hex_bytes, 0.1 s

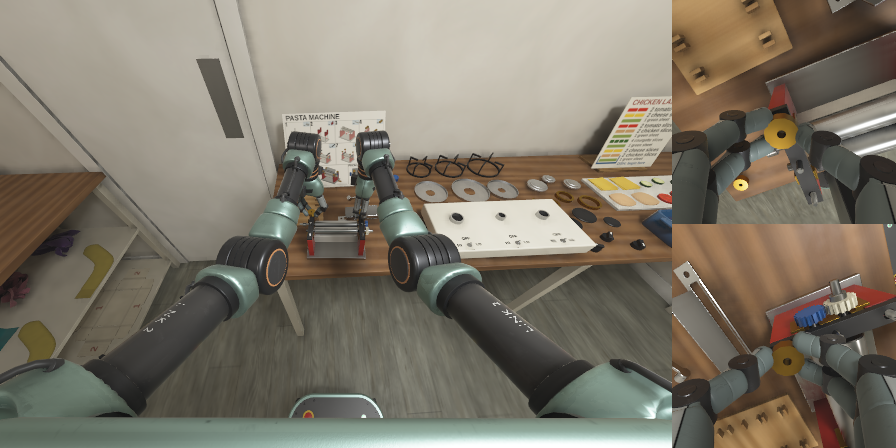R 87 541 524, -2 100 0, -34 0 -94, 14, tips 0 -16 145, 12 15 146, -12 17 146. L -79 541 521, -1 100 1, 91 1 -42, 14, tips 0 16 145, 12 -16 146, -12 -14 146. Base. Head 0 49. Camera 671, 0 76 65, 100 0 0

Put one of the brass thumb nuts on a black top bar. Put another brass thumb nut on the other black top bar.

80B8038018097FFAB0FF48008008008008008008008008007FA7FF8007FB802AADFF4800800800800800800800800800800800800800800
